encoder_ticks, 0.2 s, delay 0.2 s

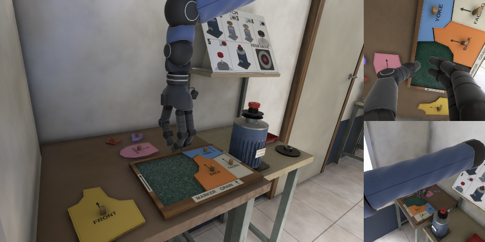R joints 103 31 -122 105 -64 5 -6, 738 -153 76, -1 0 -100, -98 20 1, 18, tips 0 -21 177, 15 19 178, -15 19 178. Torso joints 724. Camera 383 280 337, 57 -75 -32, -78 -62 6
3222,2396,665,3242,1325,2106,1975,18,0,-21,177,15,19,178,-15,19,178,724

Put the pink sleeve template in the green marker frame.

3197,2318,673,3052,1320,2166,1961,18,0,-21,177,15,19,178,-15,19,178,725
